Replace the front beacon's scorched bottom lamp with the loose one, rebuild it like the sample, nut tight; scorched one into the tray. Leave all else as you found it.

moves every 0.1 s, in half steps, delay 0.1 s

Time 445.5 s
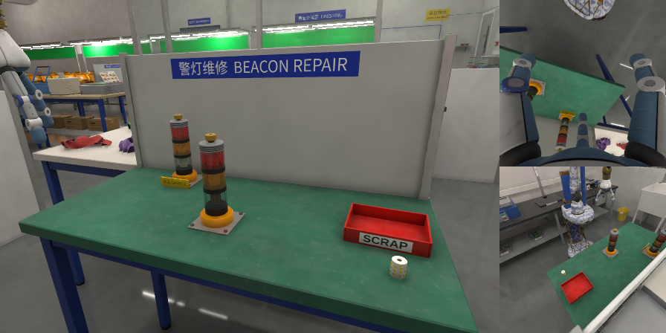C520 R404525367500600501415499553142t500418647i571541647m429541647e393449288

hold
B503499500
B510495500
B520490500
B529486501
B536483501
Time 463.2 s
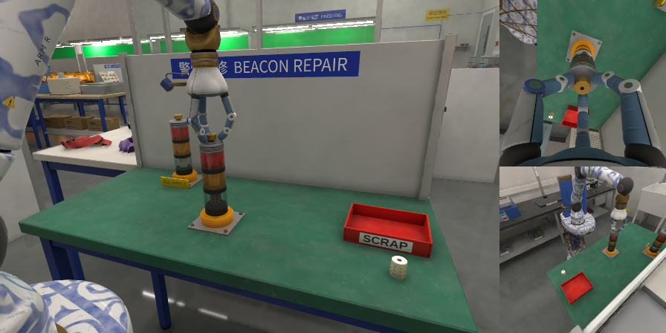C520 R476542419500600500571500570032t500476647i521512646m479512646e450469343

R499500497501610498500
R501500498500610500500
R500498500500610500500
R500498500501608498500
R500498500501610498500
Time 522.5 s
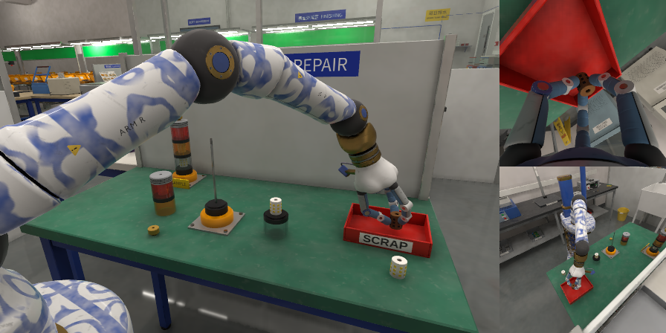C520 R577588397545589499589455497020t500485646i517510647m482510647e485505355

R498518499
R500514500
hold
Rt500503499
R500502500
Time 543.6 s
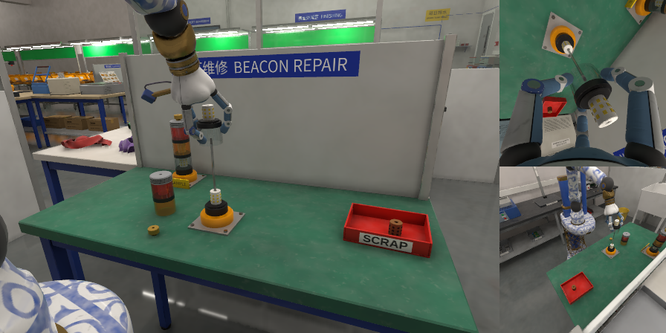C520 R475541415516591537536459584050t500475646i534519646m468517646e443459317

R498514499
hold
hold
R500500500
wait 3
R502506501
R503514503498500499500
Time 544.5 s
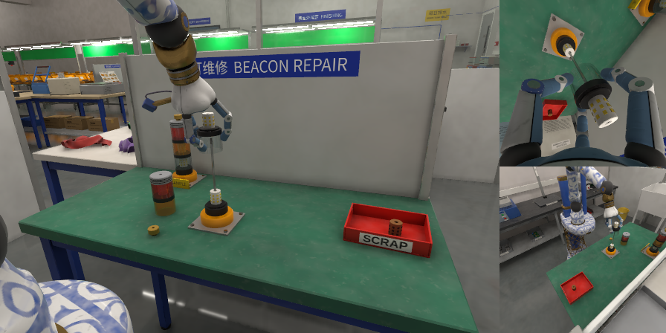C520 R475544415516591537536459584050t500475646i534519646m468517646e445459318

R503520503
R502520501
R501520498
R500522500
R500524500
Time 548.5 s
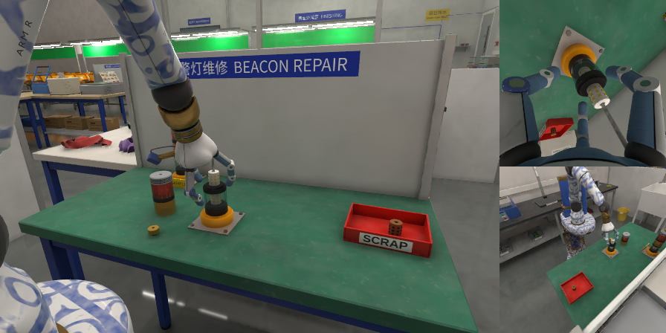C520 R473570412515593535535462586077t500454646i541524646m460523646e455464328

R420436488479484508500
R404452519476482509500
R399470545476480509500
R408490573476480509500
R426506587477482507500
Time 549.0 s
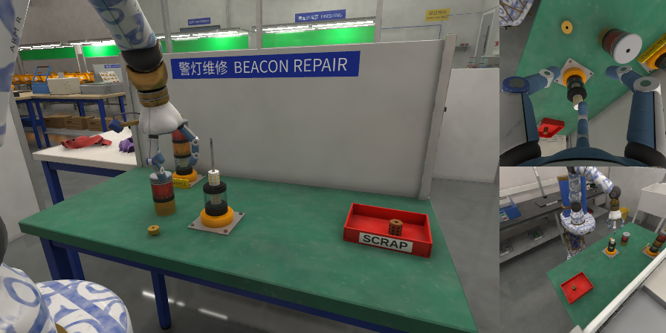C520 R451557415505598518523481596077t500454646i541524646m460523646e450462327

R442520595478482505500
R459528587481484503500
R477530562487488501500e507566587
R491528535491492500500e505546553
R499514513e504520521
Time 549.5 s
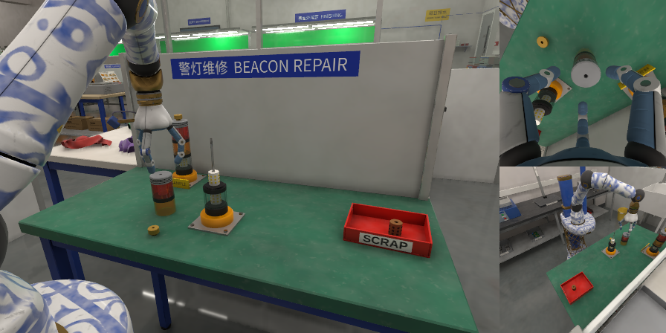C520 R439563435500600500510500600077t500454646i541524646m460524646e457480356

R498504504
hold
hold
hold
R500510500
R500522500
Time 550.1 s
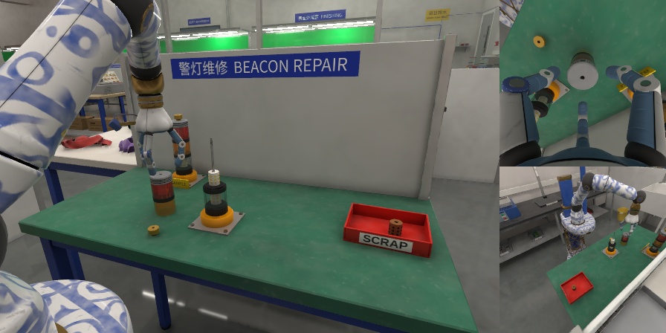C520 R438564435500600500509500600077t500454646i541524646m460524646e457483359

R498536499
R498546499
R498562499
R498572499
R501570498
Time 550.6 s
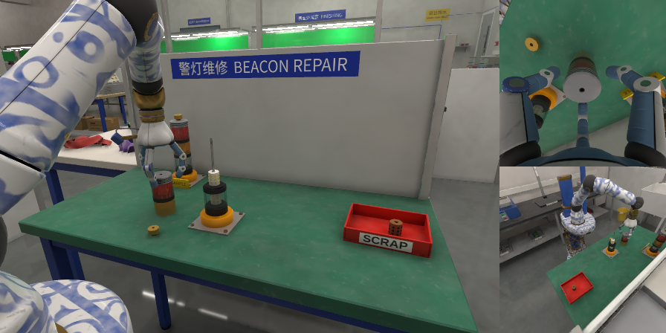C520 R438575435500600500509500600077t500454646i541524646m460524646e458486361

R501560498
R500542500
R500526500
R500512500
hold
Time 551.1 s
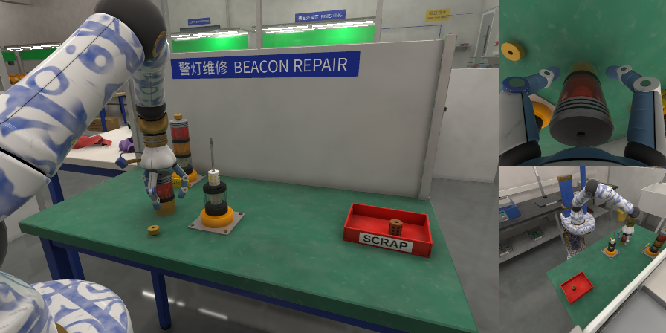C520 R438589436500600500509500600077t500454646i541524646m460524646e459491365

hold
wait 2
R503498499t500505500i496497500m504497500
hold
Ri496498500m504497500
R500500500t500504500i496498500m504498500
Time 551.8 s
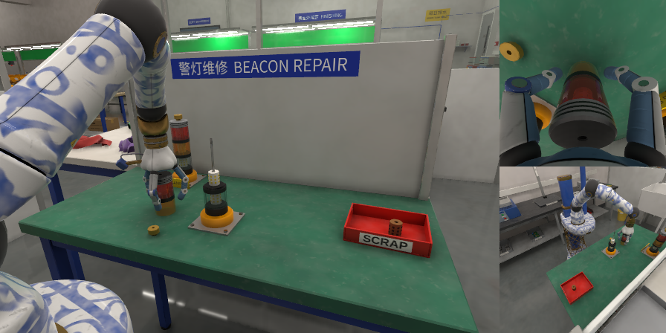C520 R438589435500600500509500600070t500458646i538522646m462521646e459491365

Rt500504500i496498500m504498500
Rt500504500i496498500m504498500
Rt500504500i496498500m504498500
Rt500504500i496498500m504498500
Rt500504500i496498500m504498500
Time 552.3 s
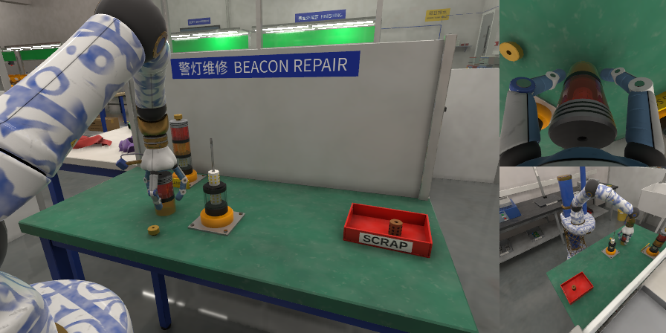C520 R438589435500600500509500600059t500463646i533519646m467519647e459491365

Rt500504500i496498500m504498500
Rt500504500i496498500m504498500
Rt500502500i497498499m503498499
Rt500506498i492495497m509495497
Rt500510497i486492495m514492495
R500498500m514492495
R500488500t500510497e506500496
R500474500i487492496
R503450499
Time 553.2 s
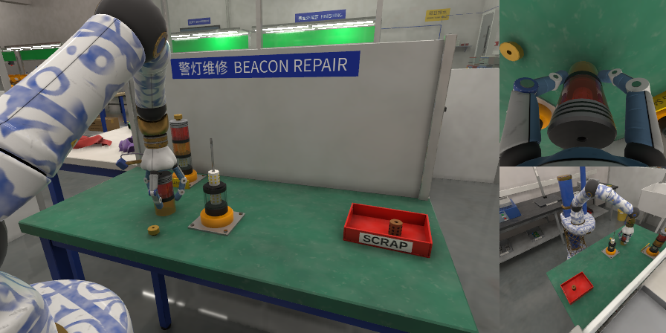C520 R438589435500600500509500600051t500467646i530517646m471517646e459491365

R503424499500498500500
R509406495
R517396492500496500500
R526394490
R534396487498496499500e505472465
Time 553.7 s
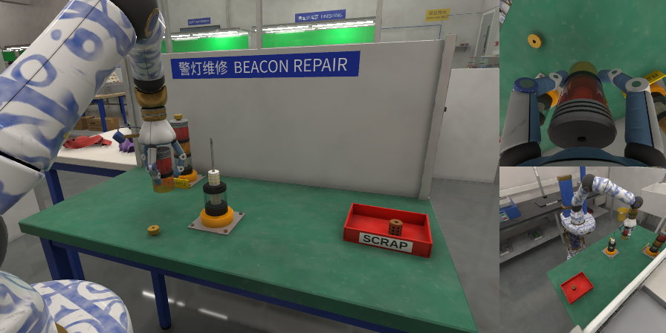C520 R440569434500600501507499600051t500467646i530517646m471517646e458483358

R542400484
R551406479500498500500
R558412473500498500500
R564418469498496499500
R573426469498496499500
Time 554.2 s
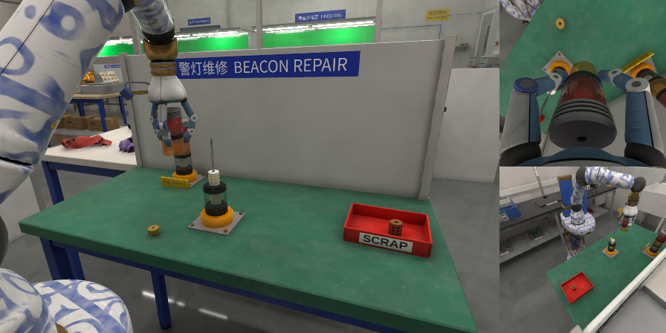C520 R452544429500600501504499600051t500467646i530517646m471517646e459476348

R578436467
R579452465500498500500
R574470467498496499500e522498475
R554496476e522502481
R531520485e514504489
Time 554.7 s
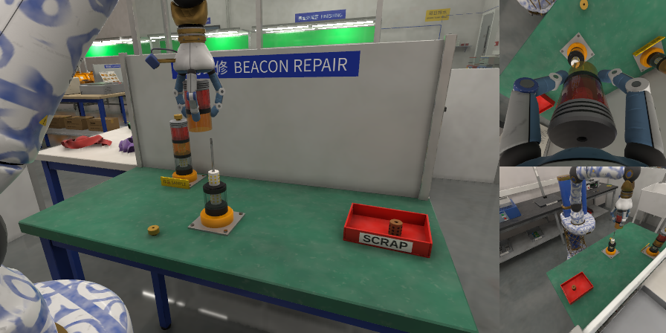C520 R471529421500600500501500600051t500467646i530517646m471517646e463473340

R512542492500500500500
R503554497
R500548500
R498534499
R498516499
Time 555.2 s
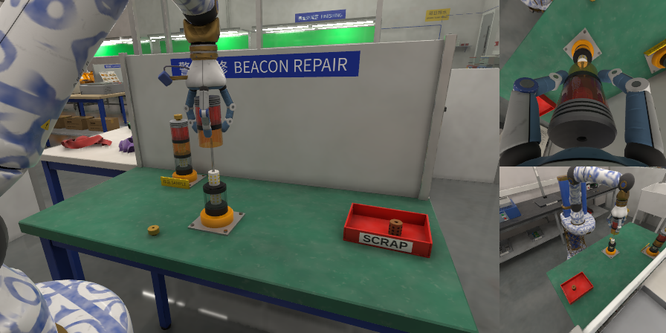C520 R476539419500600500501500600051t500467646i530517646m471517646e466474338

hold
hold
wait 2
R501506498
R503514499
R503518499
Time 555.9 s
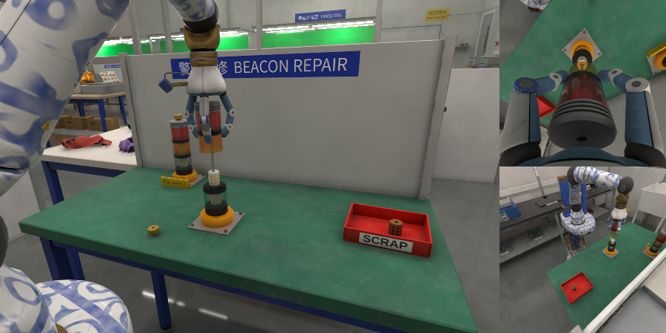C520 R476542419500600500501500600051t500467646i530517646m471517646e466474338

R502520501
R500520500
R500522500
R501520498
R501520498
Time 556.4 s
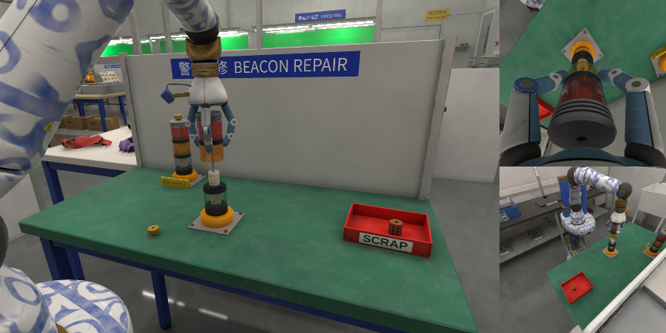C520 R476548419500600500501500600051t500467646i530517646m471517646e468475339

R498520499
R498522499
R500520500
R500520500
R500520500
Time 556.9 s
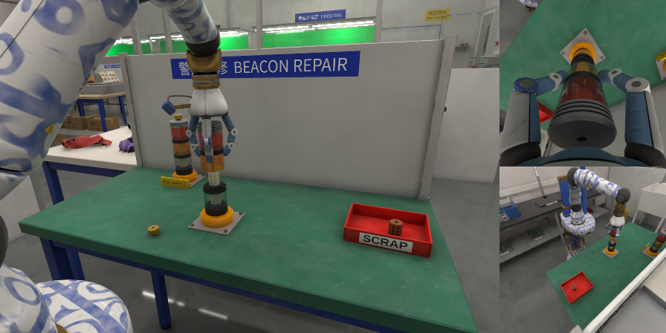C520 R476553419500600500501500600051t500467646i530517646m471517646e468476339

R500520500
R501514498
R499506497
R499494497
R500490500
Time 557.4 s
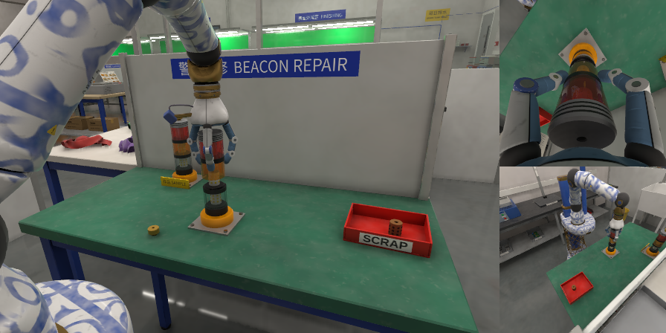C520 R476558419500600500501500600051t500467646i530517646m471517646e469477340

R500508500
R500530500
R500532500e514510504
R499522497
R499516497
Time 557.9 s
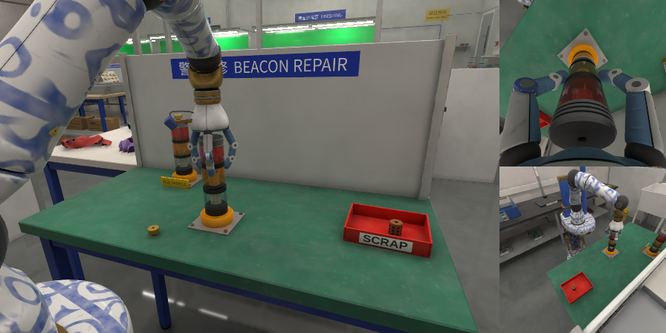C520 R476562419500600500501500600051t500467646i530517646m471517646e471478341

R500512500
R500506500
Rm512492496
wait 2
R500502500t500505498i493496498m506496498
Rt500501500i500500501m501500500
Rt500499500i501500500m499501500
Rt500498500i501501500m499501500
Rt500498500i502501500m498501500
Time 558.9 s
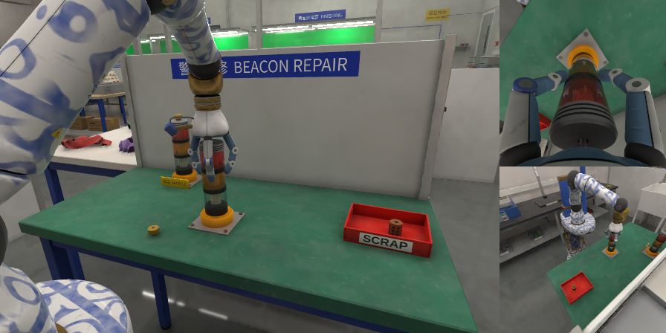C520 R476564419500600500501500600053t500466646i531518647m470517646e471478341

Rt500497500i502501500m498501500
Rt500495500i504502500m496503500
Rm496502500
Rm497502500
hold
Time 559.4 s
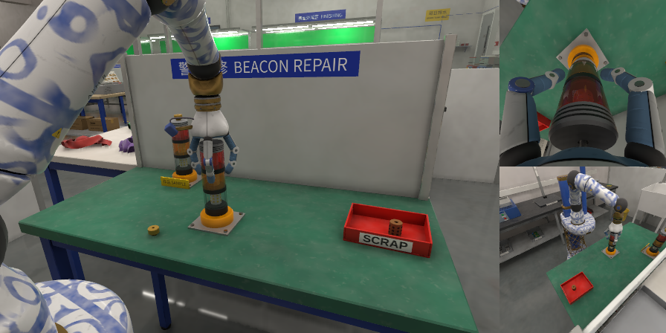C520 R476565419500600500501500600063t500460646i534520647m466520646e471478341

R500492500
R500482500
R500460500
R502432501
R502412501
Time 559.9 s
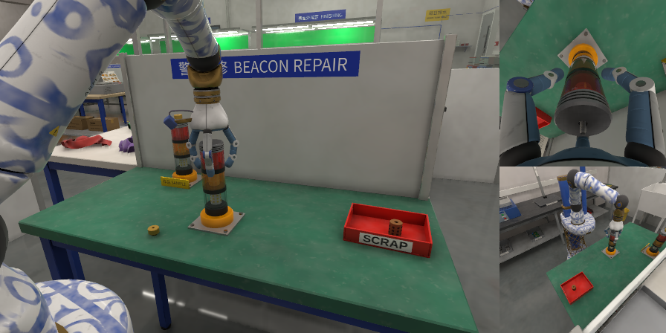C520 R476559419500600500501500600065t500459646i535520647m465520646e470477340

R502408501
R500422500
R500446500
R500472500
R500490500
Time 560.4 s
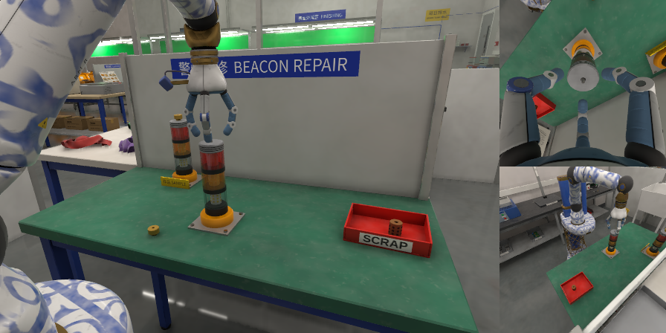C520 R476540419500600501501499600065t500459646i535520647m465520646e466473338

R500498500
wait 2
R492500499500496500500t500505500i495497500m504497500
R481494498500492500500t500510500i490495500m509495500
R470470498500486500500t500508500i493496500m507496500e492494494
R462440501500482500500t500503500i495497499m505497499e487492499
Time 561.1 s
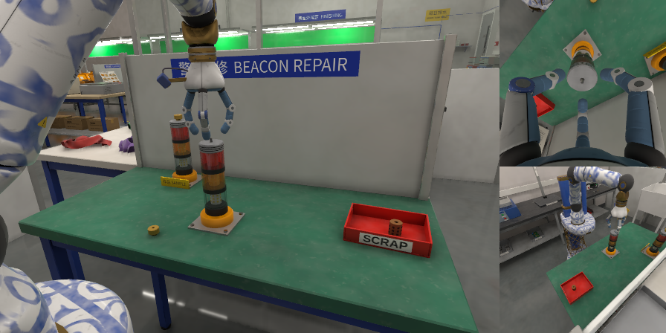C520 R474539418500600500498500600057t500464646i532518647m468518646e465473338

R459414504500476500500t500501500i499499500m501500500e481492504
R456400505500470500500i499499500m501500500e477494512
R456398505500470500500t500505499i494497499m506497499
R455396504498470499500t500501500i499499500m501499500
R449404501497470501500t500501500i498499500m501499500
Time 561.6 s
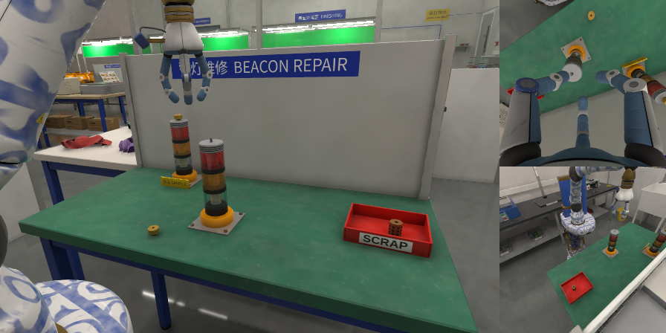C520 R464517419500600501476499597045t500469646i526515646m473516646e460471339

R445420500499472502500t500505499i494496498m506496498
R448454494500478500500t500499500i499500500m500500501
R452492490500482500500t500504499i495497498m505497498
R457536483500480500500t500499501i504502501m497502501
R463572479499476502500m498501501
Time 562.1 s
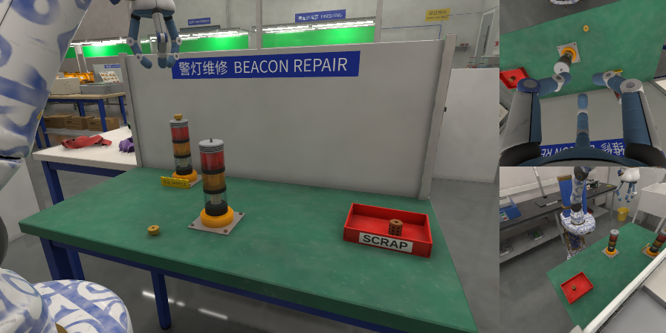C520 R450502418500600501455500589037t500471645i522513645m477513646e453470343

R470594478499472502500t500498501e511484457
R477606479499468502500i502501501e514490463
R483608479500468500500e514496473
R485610480500468500500e517500481
R486610483501470503500
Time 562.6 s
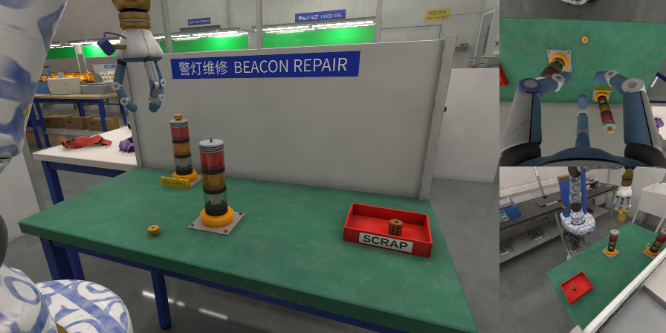C520 R443526413500600500433501575042t500471646i525514646m475514646e455466333

R489610484501470503500
R491612485500468500500
R493612486500468500500
R493610486500470500500
R495610487502470501500e537532530
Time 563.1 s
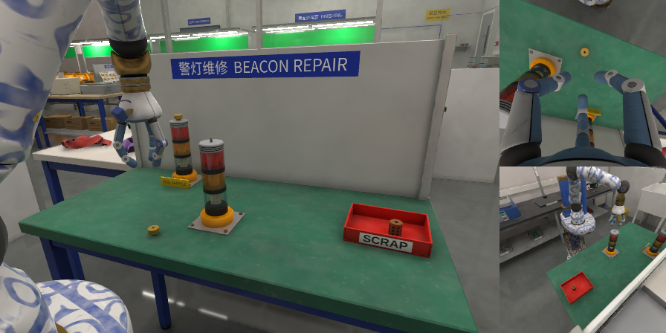C520 R440556409500600500415500553042t500471646i525514647m475514647e462469334

R496604489502472501500
R497592492502474501500
R496568494500480500500
R499542497500488500500
R500520500
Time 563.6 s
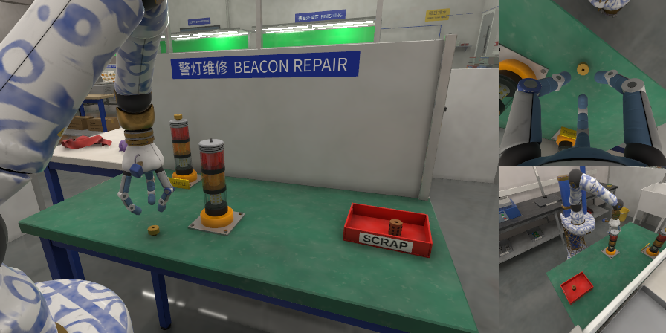C520 R439581406500600500405500531042t500471646i525514647m475514647e469478343

hold
hold
hold
hold
R501510498
R499524497
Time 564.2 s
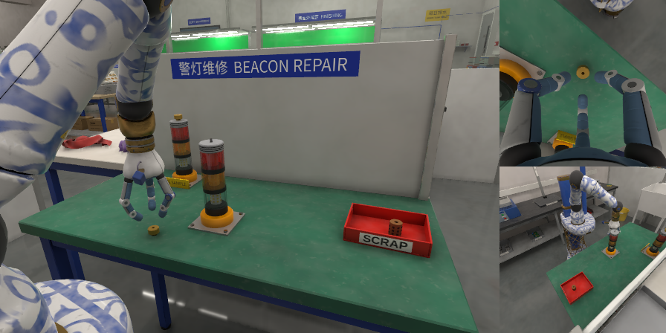C520 R440584406500600500404500529042t500471646i525514647m475514647e469479344

R498538499
R498546499
R498540499
R500528500
R500514500
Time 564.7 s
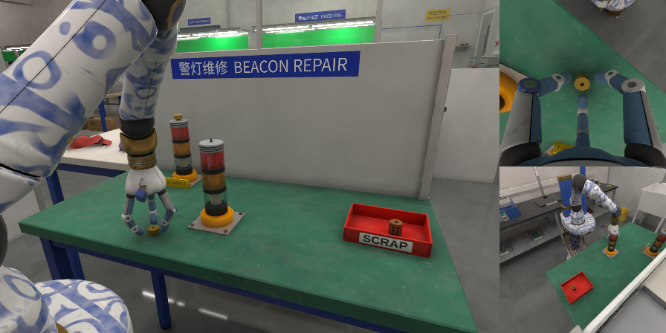C520 R439594406500600500404500529042t500471646i525514647m475514647e470482348

hold
hold
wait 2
Rt500504500i496498500m504498500
hold
Rt500504500i496498500m504498500
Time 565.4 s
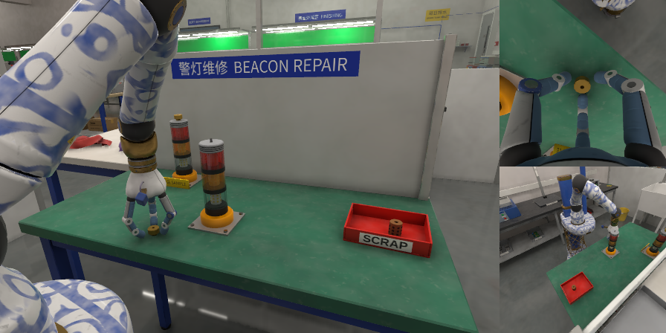C520 R439595406500600500404500529038t500473646i524514647m477514647e470483349

Rt500504500i496498500m504497500
Rt500504500i496498500m504497500
Rt500504500i496498500m504497500
Rt500504500i496498500m504498500
Rt500504500i496498500m505498500
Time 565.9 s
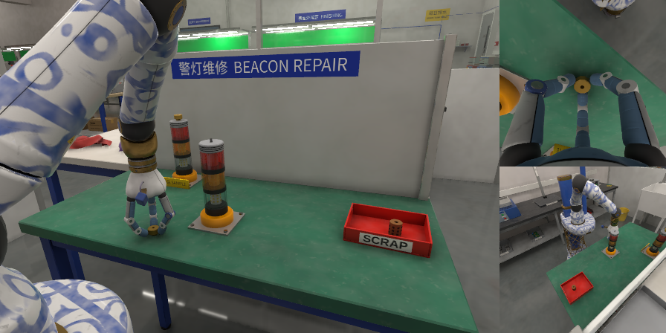C520 R439595406500600500404500529025t500479646i518510647m482510647e470483349

Rt500499500i496498500m501500500
Rt500502499i497498498m503498498
Rt500506498i492496496m508495496
Rt500511496i489494494m513493494
Rt500508497i491495496m510494495
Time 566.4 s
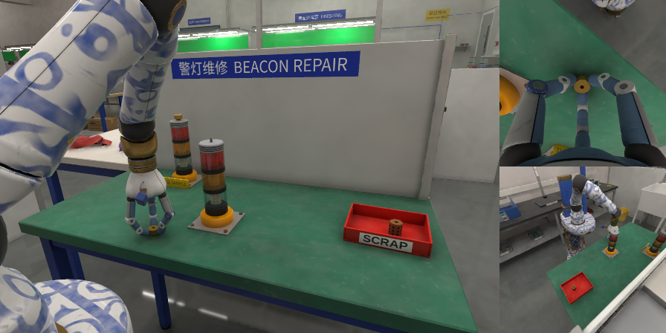C520 R439595406500600500404500529022t500480646i516509646m484509647e470483349

hold
hold
R500488500
R501474498500498500500
R503456499500488500500e506488476
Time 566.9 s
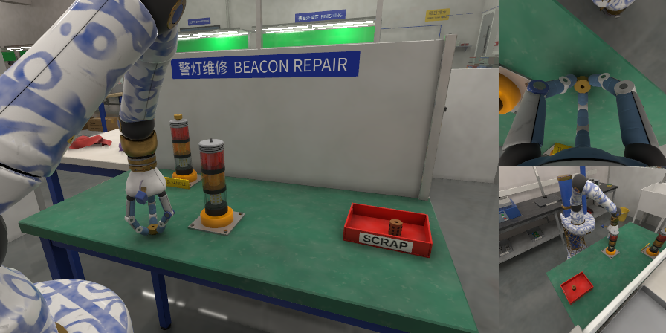C520 R439592406500600500404500529021t500481646i516509646m484509646e470482348

R503444499500476500500
R505438498500468500500i490495495
R507436499500464500500t500509496i489494494m511493494
R512438497500462500500t500510495i488493493m512492493
R515438496499462502500i487493493m513492493
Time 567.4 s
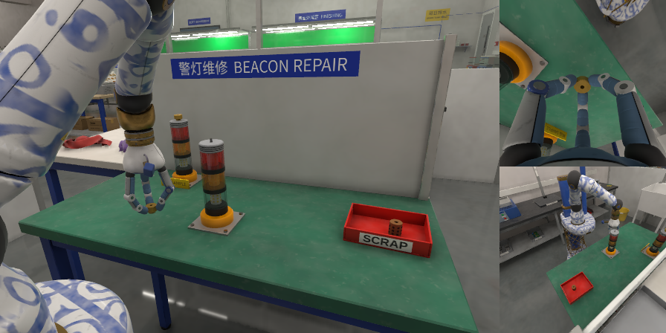C520 R441578406500600500400500505021t500481646i516509646m484509646e471478341

R518438495500462500500
R522440495500462500500i488493494m513492493e516498470
R524442495498464499500
R528442497498464499500
R530444496500462500500
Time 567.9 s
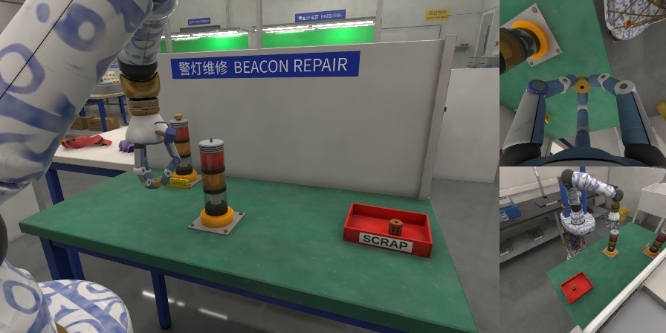C520 R446562404500600500404500471021t500481646i516509646m484509646e474476332

R534446498500462500500
R537446501500462500500
R538448504500462500500
R540452505498462499500
R542454508498462499500
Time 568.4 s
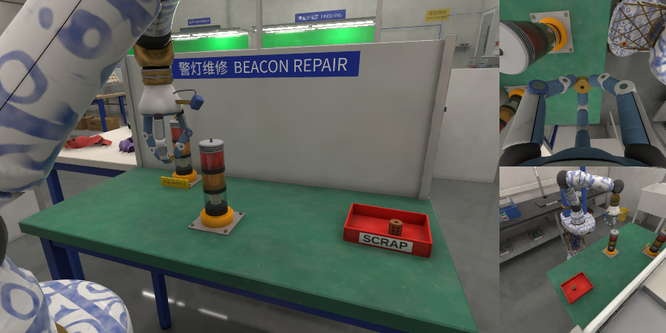C520 R455548404500600500420500440021t500481646i516509646m484509646e479477327

R540456513500464500500
R543458517500464500500e518522513
R545462522500462500500
R546466529500462500500
R544472535501462498500
